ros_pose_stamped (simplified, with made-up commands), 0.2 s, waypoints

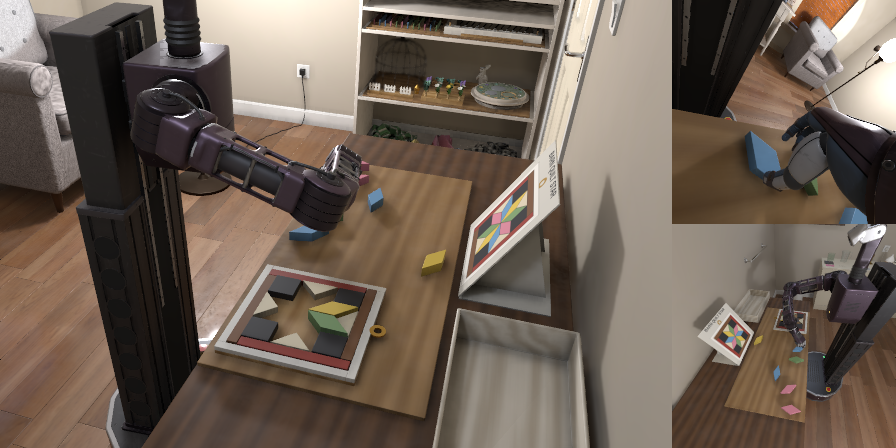R 272 111 69, 0 0 -100, -79 61 0, 31, tips 12 9 104, 12 69 106, 5 36 62, -9 34 56, -18 33 50. Base. Camera 554 -1068 824, -15 83 -54, 98 20 3
pose: {position: {x: 0.2722, y: 0.1114, z: 0.0689}, orientation: {x: -0.441, y: 0.897, z: -0.002, w: 0.000}}
gripper: {position: 0.0313}
thumb: {thumb_x: 0.0122, thumb_y: 0.0089, thumb_z: 0.1043}
index: {index_x: 0.0125, index_y: 0.0694, index_z: 0.1058}
middle: {middle_x: 0.0052, middle_y: 0.0362, middle_z: 0.0619}
ring: {ring_x: -0.0086, ring_y: 0.0336, ring_z: 0.0558}
little: {little_x: -0.0179, little_y: 0.0329, little_z: 0.0500}
base: {forward: 0.0000, left: 0.0000, turn_left: 0.000}

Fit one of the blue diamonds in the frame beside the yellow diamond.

pose: {position: {x: 0.2716, y: 0.1123, z: 0.0598}, orientation: {x: -0.441, y: 0.897, z: -0.002, w: 0.000}}
gripper: {position: 0.0312}
thumb: {thumb_x: 0.0121, thumb_y: 0.0083, thumb_z: 0.1043}
index: {index_x: 0.0125, index_y: 0.0696, index_z: 0.1058}
middle: {middle_x: 0.0052, middle_y: 0.0362, middle_z: 0.0620}
little: {little_x: -0.0177, little_y: 0.0334, little_z: 0.0493}
base: {forward: 0.0000, left: -0.0001, turn_left: 0.000}
